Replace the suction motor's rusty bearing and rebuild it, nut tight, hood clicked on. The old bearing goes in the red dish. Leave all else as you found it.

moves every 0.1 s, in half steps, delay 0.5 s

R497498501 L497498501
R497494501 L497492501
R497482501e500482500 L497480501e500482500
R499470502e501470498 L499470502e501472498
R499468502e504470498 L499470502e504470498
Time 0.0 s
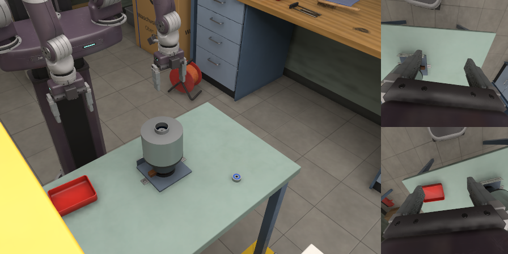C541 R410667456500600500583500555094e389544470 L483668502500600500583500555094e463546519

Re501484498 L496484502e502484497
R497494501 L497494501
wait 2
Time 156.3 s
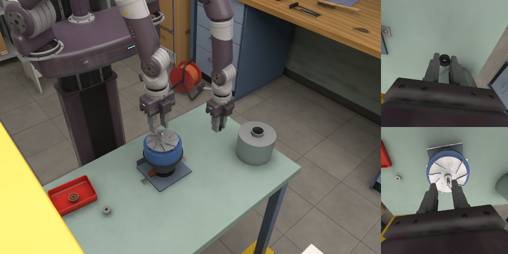C541 R477669443501600500572500569032e447550454 L528698480501600499577500564024e513574493

R449498449499464502500 L434456451
R449500449500462500500 L423478445
R451500450500462500505 L419490444
R451500450498462499500 L419496444
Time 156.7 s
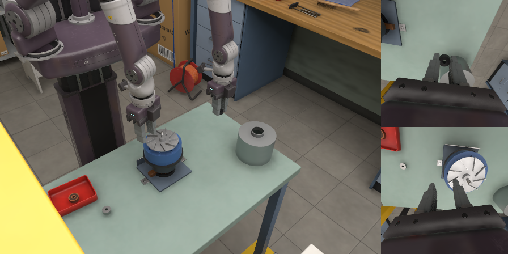C541 R468669433501600500552499585037e442548447 L527678479501600499577500564024e507557497

R452500451497462500500 L419498444
R454502455499462502500 L417500443
R458508459499464502505 L419500444
R463516463500464500500 L419500444
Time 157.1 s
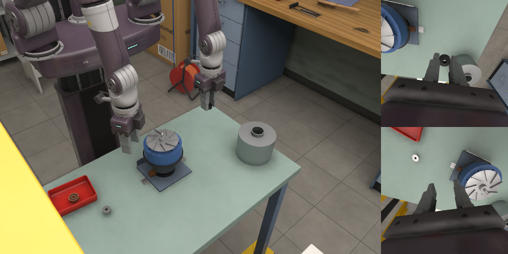C541 R458669422501600501527499596040e436548439 L515669470501600500577499564024e496549494

R468522467500462500500 L422500447
R472528474500462500500 L434500454
R478534479497464500500 L451502468
R485544487497464500500 L472510481
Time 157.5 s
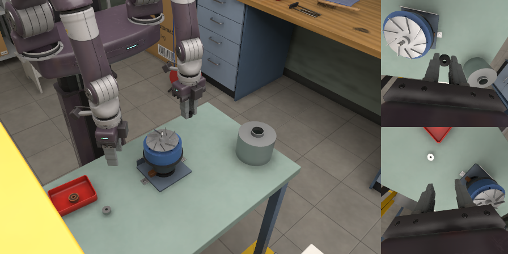C541 R449670413501600500504500600045e429548431 L500668459501600500577499564024e485549486

R489550491498462499500 L487518494500500500500
R495556496500462500500 L496514499
R498562499500464500500
R499566502498464499500
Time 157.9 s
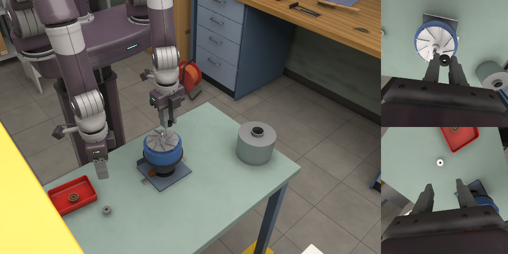C541 R441675404501600501473499596050e425552425 L483668447501600500577499564024e475551481

R497566503498462499500
R497566503497462500500
R500564503498464499500
R500554503498470499500
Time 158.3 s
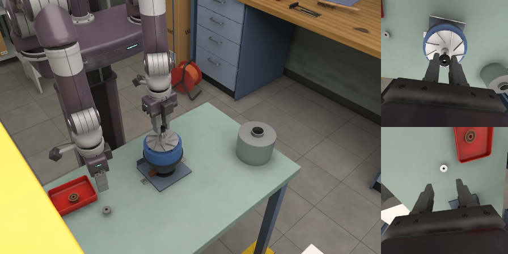C541 R438685401500600501448499586050e426562419 L479671444500600500577500564024e472553478

R500540503500478500500
R500520503500488500500
R502504501498496499500
hold
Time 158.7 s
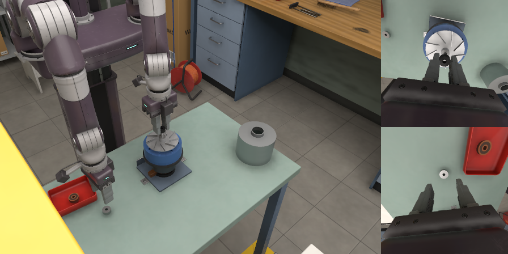C541 R438700401500600501427499568050e428575416 L479671444500600500577500564024e472553478

hold
hold
R499498502
L502498504
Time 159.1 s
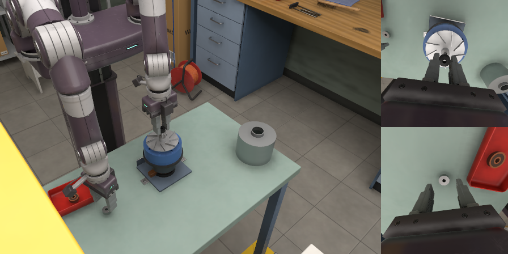C541 R438709401500600501417499555050e429584414 L479671444500600500577500564024e472553478

hold
hold
hold
L500500503
L500502503
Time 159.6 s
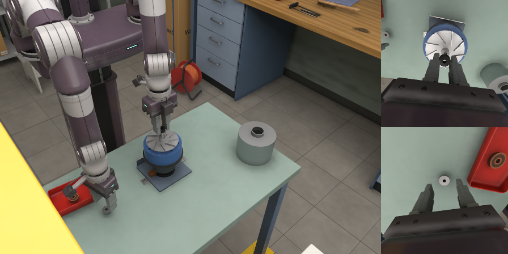C541 R438709401500600501416500555050e429584414 L479671444500600500577500564024e472553478

L500506503
L500506503
L500506503
L500506503
L500506503
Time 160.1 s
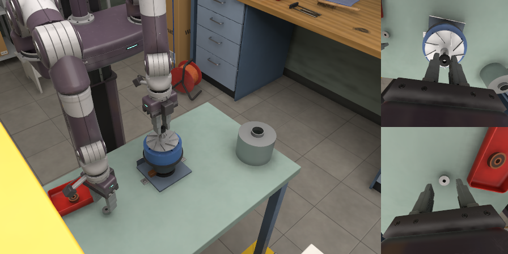C541 R438709401500600501416500555050e429584414 L479671444500600500577500564024e472553478

hold
hold
hold
R499518502500500500492 L502500504496500505500
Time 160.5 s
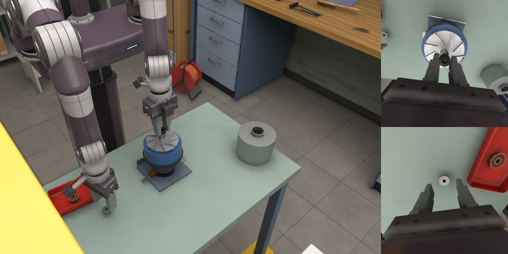C541 R438709401500600501416500555050e429584414 L479673444500600500577500564024e473554477

R499538502 L503504505494500508500
R500546500 L505510504
R502540501 L503516505
R502522501 L502520504504500495500
R502506501 L500518503505500494500
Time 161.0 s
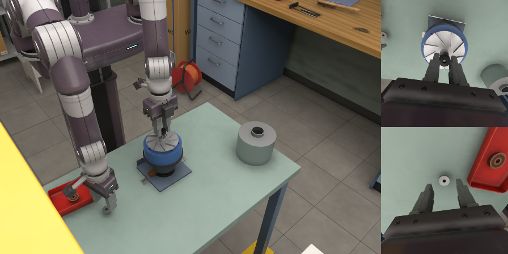C541 R438709401500600501416500555050e429584414 L479674444500600500577500564024e473555477

L500510503504500495500
hold
L500500503
R500498503500500500460 L500500503498500499516
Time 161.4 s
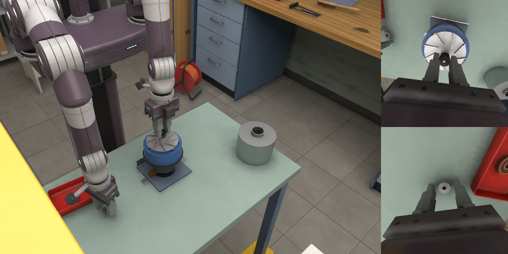C541 R438718401500600501416500555042e429592413 L479676444497600497577504564024e475556477

R500498503500500500460
R500498503500500500473
hold
R500492503500498500500 L500494503
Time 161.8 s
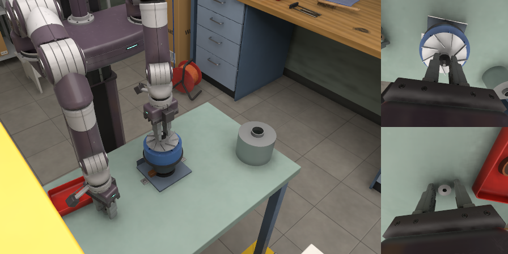C541 R438719401500600501416500555042e429593413 L479678444500600500577500564024e473559475

R499470502500490500500 L500470503
R499444502500478500500 L505448504
R500422503500470500500 L522450508
R499412504500464500500 L545470518502500501496
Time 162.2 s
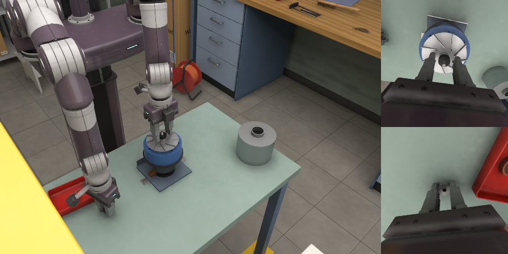C541 R438719401500600501416500555025e429593414 L479678444500600499577500564040e473559475

R500406503500462500500 L576486525
R502406501502460501500e494414513 L596496529501500498496e532500512
R502406501502460501500e496450507 L606498533e564504520
R502410504500462500500 L608500534500500500497
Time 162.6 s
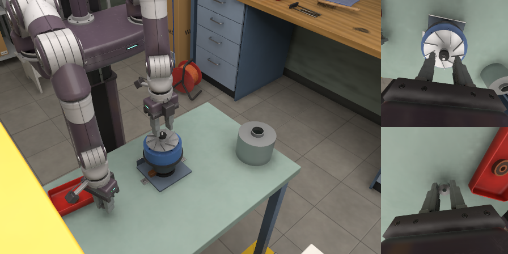C541 R438711401500600501411500546025e429588414 L480672444500600499577500564040e473554478

R507416511500462500500 L606500536
R513424519500462500500 L606500536
R523438525502460501500 L609498535
R531450534502460501500 L609498535500500497495
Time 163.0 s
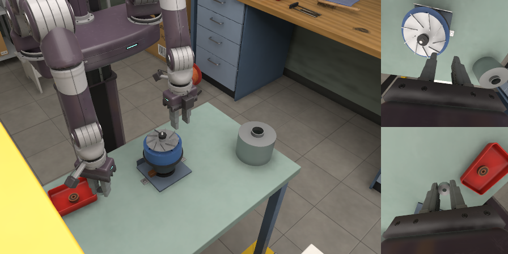C541 R438692401500600500402500520025e427570417 L496669449500600500577500564034e482552482

R539464544500462500500 L608500534
R548476552500462500500 L608500534
R554488560501462498500 L608500534
R559496566501462498500 L606500533500500497495
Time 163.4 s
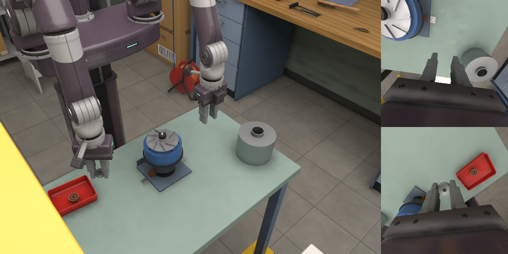C541 R440676403500600500400500492025e425554423 L519669456499600500577501564031e495553487

R562498569501462498500 L600506530
R562498569500462500500 L589516526
R562500569501462498500 L563536519
R564500567501462498500 L538554511
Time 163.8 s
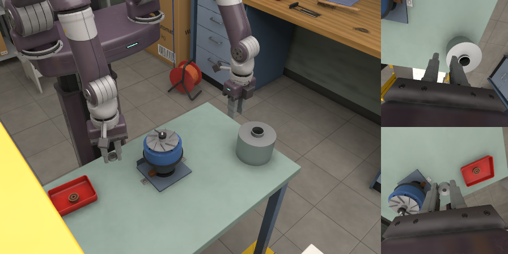C541 R449669412499600500406499465025e429548432 L542669463499600500577501564026e508557492

R564500567503462500500 L515562505
R559500566503462500500 L503558503
R551500557501466498500 L497536500
R539502544501474498500
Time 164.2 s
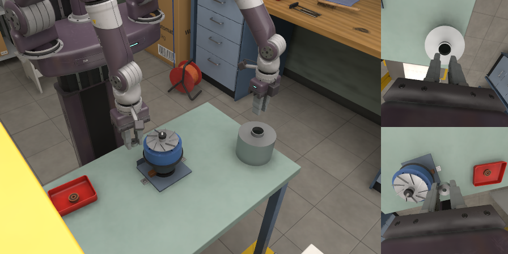C541 R462669427499600499420499440025e438547441 L561671469500600500577500564021e519565497

R524510528501484498500
R510516513501492498500 L497498500500500500500
R502514504
L497498500
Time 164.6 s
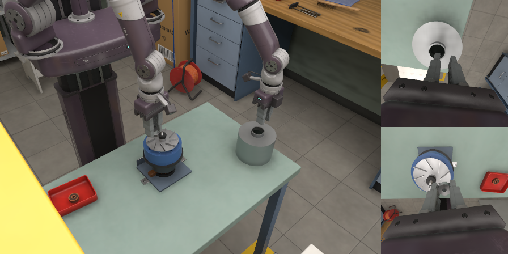C541 R475669440499600500439499421025e446549452 L565684470500600500577500564021e523576497

hold
hold
hold
hold
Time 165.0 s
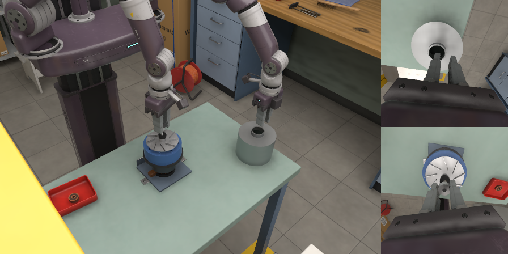C541 R480671446499600500448500415025e449552456 L565684470500600500577500564021e524577497

L496498499
L494496498
hold
hold
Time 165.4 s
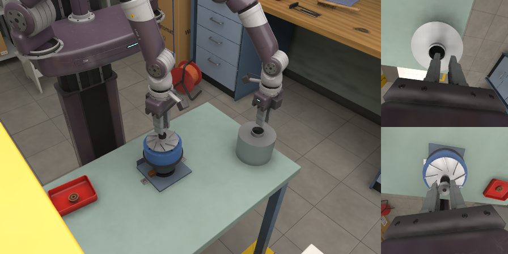C541 R480672446499600500448500415025e450552456 L565684470500600500577500564021e524577497

hold
hold
R496500499
R496504499
R496508499
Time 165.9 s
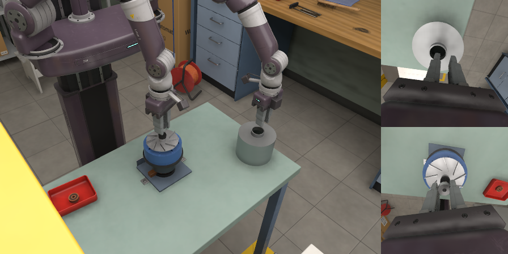C541 R480672445499600500448500415025e450552456 L565684469500600500577500564021e523577496

R497510500
R497508500
R497510500
R497508500
R499506502
hold
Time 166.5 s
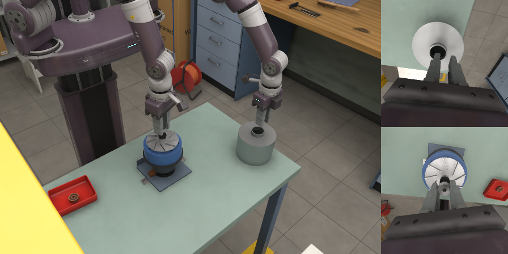C541 R480673445499600500448500415025e450553455 L565684469500600500577500564021e523577496

R497498500
R499498502
hold
hold
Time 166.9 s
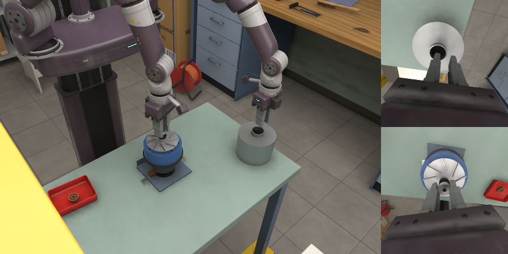C541 R480675445499600500448500415025e451555455 L565684469500600500577500564021e523577496

hold
hold
R499500502498542499500
R499500502498586499500
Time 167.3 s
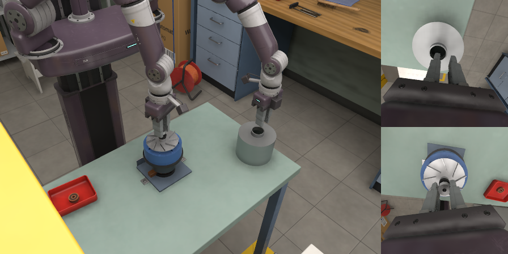C541 R480675445499600500448500415025e451555455 L565684469500600500577500564021e523577496

R499500502500608500500
R497502503500608500500
R497502503500608500500
R497502503500610500500
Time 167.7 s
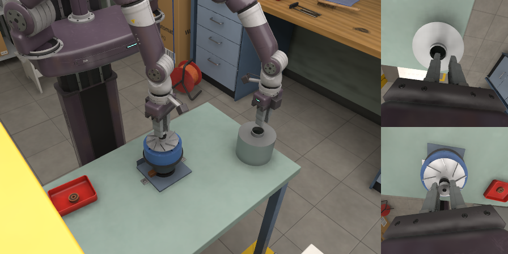C541 R480675445499600500445500416025e451555455 L565684469500600500577500564021e523577496

R497502503500610500500
R497502503499608502500
R497502503499608502500
R497502503500610500500
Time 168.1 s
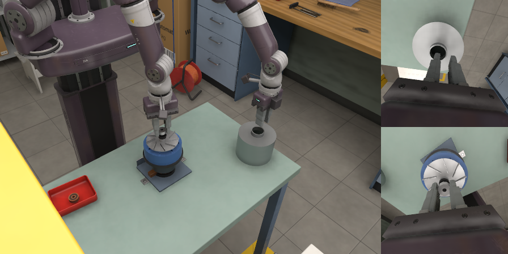C541 R480675445500600500403500476025e451555455 L565684469500600500577500564021e523577496

R497502503500610500500
R499502504500608500500
R499502504500610500500
R499502504498610499500
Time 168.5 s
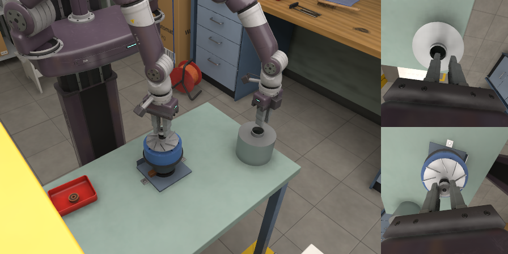C541 R480675445500600500414500551025e451555455 L565684469500600500577500564021e523577496

R499502504498608499500
R499502504500608500500
R499502504500610500500
R499502504500610500500
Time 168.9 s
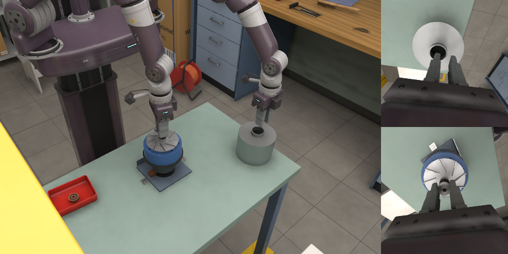C541 R480675445500600500475500597025e451555455 L564684469500600500577500564021e523577496

R499502504500608500500
R500502503500608500500
R500502503500610500500
R500502503498610499500
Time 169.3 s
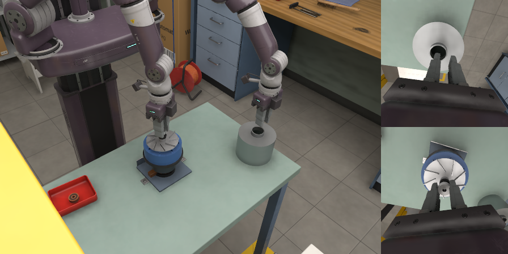C541 R480675445500600500550500586025e451555455 L564684469500600500577500564021e523577496

R500502503498608499500
R500502503498608499500
R499502502498610499500
R499502502498610499500
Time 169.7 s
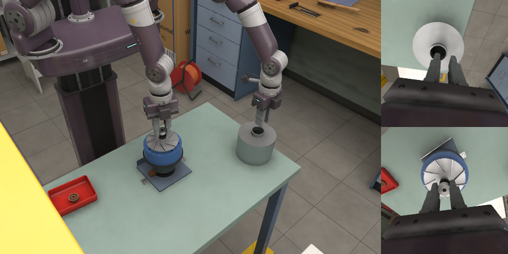C541 R480675445500600500597500526024e451555455 L564684469500600500577500564021e523577496

R499502502498610499500
R499502502498610499500
R499502502498608499500
R499502502498602499512
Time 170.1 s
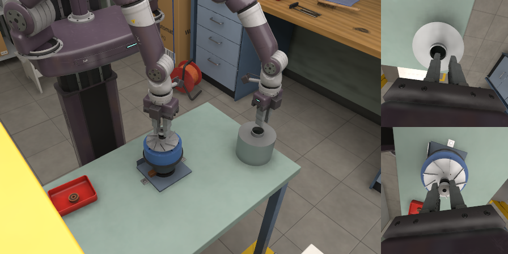C541 R480675445499600500587500451024e451555456 L564684469500600500577500564021e523577496

R499502502498566499500
R499500502499526502500
R497498500
R496498499500492500500
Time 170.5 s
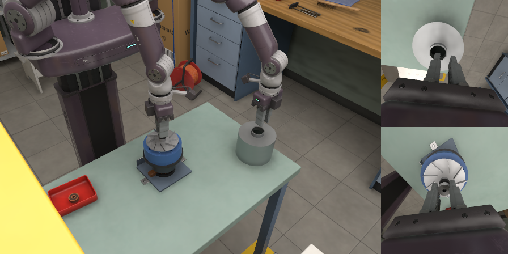C541 R480675445499600500527500404024e450555455 L564684469500600500577500564021e523577497

R496498499501454498500
R497498500501412498500
R496498502500390500500
R496498502500384500500
